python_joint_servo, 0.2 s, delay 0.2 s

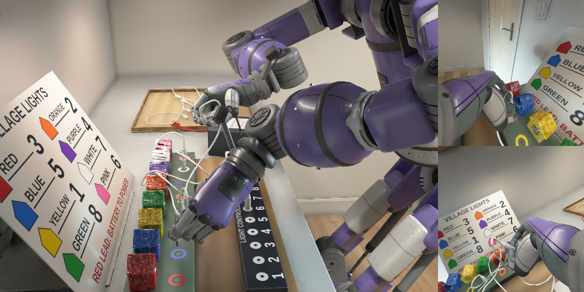R joints 90 16 -93 125 0 -99 155, 458 106 163, 48 66 -58, 81 -59 0, 0, tips 17 37 105, 19 55 108, 7 45 63, -10 43 55. L joints 94 73 -99 123 11 -78 162, 510 352 85, 64 -14 -76, -25 -97 -3, 0, tips 17 -35 107, 19 -56 109, 6 -45 63, -10 -43 56. Torso joints 423. Base. Camera 464 893 465, -4 -92 -40, -100 5 -1
right.servo_j([1.566, 0.273, -1.623, 2.180, -0.007, -1.736, 2.699])
right.gripper.move(0.000)
right.move_thumb(0.017, 0.037, 0.105)
right.move_index(0.019, 0.055, 0.108)
right.move_middle(0.007, 0.045, 0.063)
right.move_ring(-0.010, 0.043, 0.055)
left.servo_j([1.641, 1.271, -1.727, 2.141, 0.184, -1.358, 2.819])
left.gripper.move(0.000)
left.move_thumb(0.017, -0.035, 0.107)
left.move_index(0.019, -0.056, 0.109)
left.move_middle(0.006, -0.045, 0.063)
left.move_ring(-0.010, -0.043, 0.056)
torso.move(0.423)
base.move(0.000, 0.000, 0.000)

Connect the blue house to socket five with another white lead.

right.move_thumb(0.020, 0.055, 0.095)
right.move_index(0.023, 0.036, 0.093)
left.servo_j([1.605, 1.261, -1.732, 2.110, 0.157, -1.324, 2.855])
left.move_thumb(0.021, -0.057, 0.093)
left.move_index(0.023, -0.034, 0.093)
